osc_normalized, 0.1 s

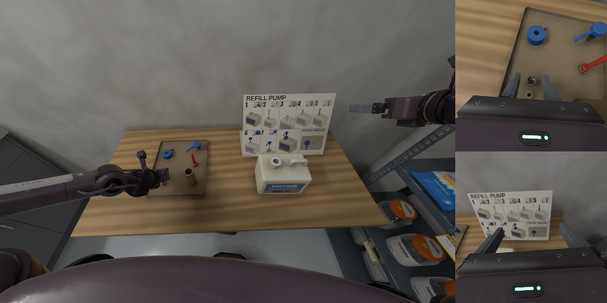R 545 -379 1242, 80 17 -57, 21 -98 0, 110. L 457 329 921, 62 17 -76, 27 -96 0, 42. Base. Camera 129 6 1512, 62 5 -78, 9 -100 0

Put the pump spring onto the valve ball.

[0.000, 0.000, 0.000, 0.000, 0.000, 0.000, -1.00, 0.001, 0.001, -0.028, 0.000, 0.000, 0.000, 0.33, 0.000, 0.000, 0.000]
